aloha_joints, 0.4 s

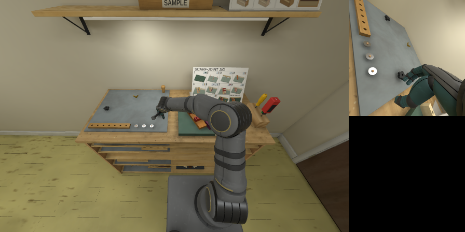R joints 4 32 41 99 -60 29 43, 525 241 976, 5 -11 -99, 89 46 -1, 38, tips 13 14 104, 20 65 105, 6 65 106. Torso joints 574. Base. Head 0 49. Camera 18 159 1544, 66 0 -75, 0 -100 0
[0.075, 0.559, 0.717, 1.732, -1.046, 0.500, 0.749, 0.47, 0.013, 0.014, 0.104, 0.020, 0.065, 0.105, 0.006, 0.065, 0.106, 0.574, 0.000, 0.000, 0.000, 0.000, 0.849]

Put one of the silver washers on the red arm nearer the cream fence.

[-0.178, 0.771, 0.744, 1.438, -1.093, 0.643, 0.847, 0.47, 0.012, 0.014, 0.105, 0.020, 0.065, 0.105, 0.006, 0.065, 0.106, 0.574, 0.000, 0.000, 0.000, 0.000, 0.849]
